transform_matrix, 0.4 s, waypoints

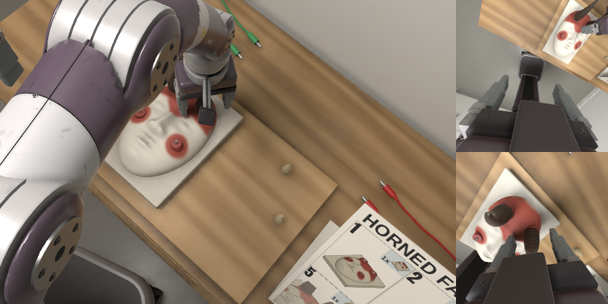R 532 -187 105, 0 0 -100, 61 -79 0, 71. L 349 39 364, 0 0 -100, 0 -100 0, 94. Base. Camera 194 -343 857, 34 10 -94, 42 -91 6
right matrix: 0.794 0.608 -0.004 0.532 0.608 -0.794 0.002 -0.187 -0.002 -0.005 -1.000 0.105; gripper: 0.071
left matrix: 1.000 0.000 -0.002 0.349 0.000 -1.000 0.001 0.039 -0.002 -0.001 -1.000 0.364; gripper: 0.094
base: 0.000 0.000 0.000

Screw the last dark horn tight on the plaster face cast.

right matrix: 0.793 0.609 -0.004 0.532 0.609 -0.793 0.002 -0.188 -0.002 -0.004 -1.000 0.106; gripper: 0.031
left matrix: 1.000 0.000 -0.001 0.348 0.000 -1.000 0.001 0.039 -0.001 -0.001 -1.000 0.364
